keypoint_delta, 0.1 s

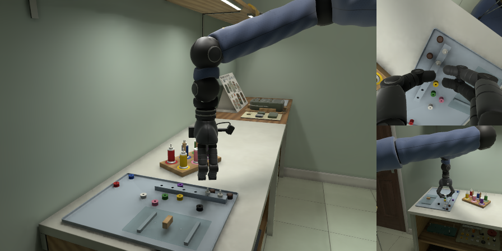R 49 365 779, 0 100 -2, 6 -2 -100, 13, tips 0 -19 159, 15 17 160, -15 17 160. Base. Camera 450, 0 26 97, 100 1 0

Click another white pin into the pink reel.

R499506500500500503501499494t500499500i500500501m500500500 B500500500
